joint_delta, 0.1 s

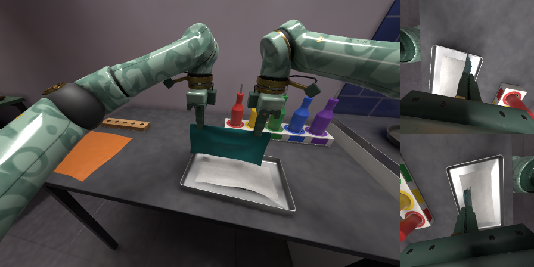R joints 128 17 -95 74 -112 121 107, 583 -86 1014, 1 0 -100, -100 3 -1, 2. L joints 117 17 -77 72 149 -139 19, 590 89 1013, 0 0 -100, 100 -3 0, 2. Torso joints 184. Base. Camera 225 16 1234, 81 16 -56, 20 -98 0

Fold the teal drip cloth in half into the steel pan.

R500497499497500501498498 L499501500499500500499499 B496494500
